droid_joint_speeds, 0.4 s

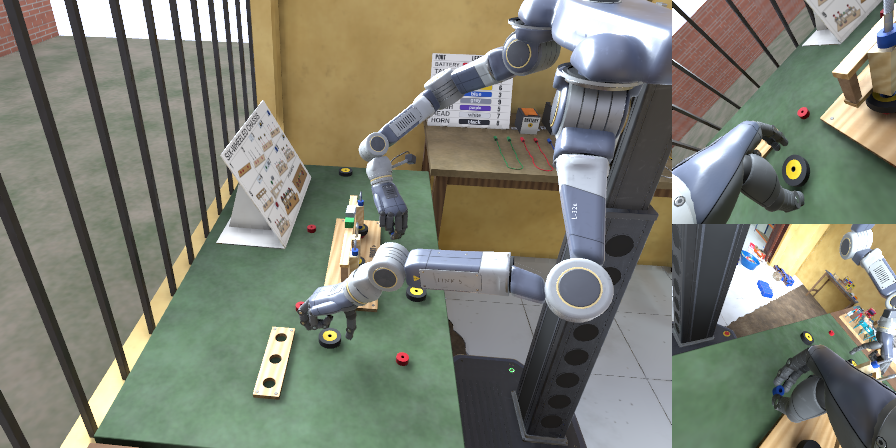R joints 45 57 -108 77 103 -63 -93, 370 -92 37, -2 5 -100, -46 88 5, 9, tips 15 33 125, 24 57 125, 6 56 126, -10 41 61, -21 40 56. L joints 78 44 -99 83 45 -41 -2, 503 288 37, 2 -1 -100, -97 26 -3, 70, tips 15 -4 125, 24 -88 126, 6 -89 125, -10 -40 66, -21 -39 60. Torso joints 680. Base. Camera 423 1048 776, 8 -84 -53, -99 -10 1

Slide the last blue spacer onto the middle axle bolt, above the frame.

[0.07, 0.32, 0.03, 0.66, -0.37, 0.70, 1.72, 1.00, 0.002, 0.002, -0.001, 0.000, 0.000, 0.000, 0.000, 0.000, 0.000, 0.000, 0.000, 0.000, -0.002, 0.004, -0.004, 0.00, 0.00, 0.00, -0.01, 0.00, 0.01, -0.01, 0.27, 0.000, 0.000, 0.000, 0.000, 0.000, 0.000, 0.000, 0.000, 0.000, 0.000, 0.000, 0.000, 0.000, 0.000, 0.000, 0.004, 0.000, 0.000, 0.000]
